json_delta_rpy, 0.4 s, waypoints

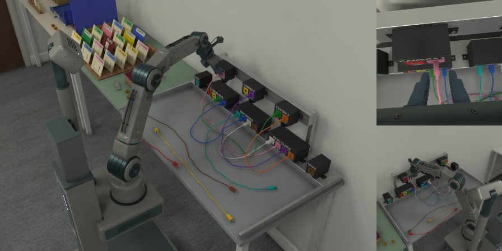R 671 192 256, 49 1 -87, 1 -100 0, 30. Base. Camera -366 -1210 1279, 41 67 -62, 84 -54 -2

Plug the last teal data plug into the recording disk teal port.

{"arm": {"position": {"x": -77.7, "y": -138.2, "z": 12.2}, "rotation": {"roll": -0.3, "pitch": -0.1, "yaw": -5.9}}}
